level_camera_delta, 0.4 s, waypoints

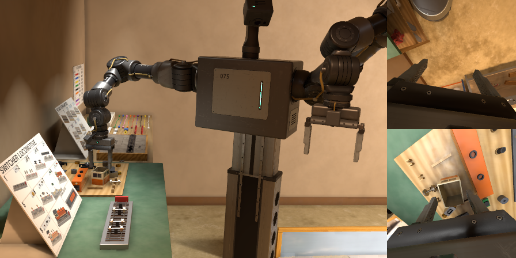R -374 519 1626, 1 100 0, -99 1 16, 70. L 362 256 981, 0 100 0, 89 0 -45, 110. Base. Camera 605, 1 21 98, 100 -4 0

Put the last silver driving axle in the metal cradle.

R499487500500500500500 L500500500 B500500500
